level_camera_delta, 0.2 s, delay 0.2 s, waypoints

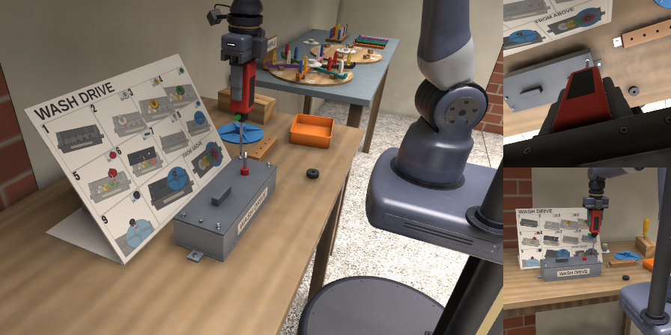R -9 261 754, -1 100 0, 40 0 91, 42. Base. Camera 493, 2 51 86, 100 -4 0

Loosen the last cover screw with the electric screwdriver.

R501512500500500500490 B500499500
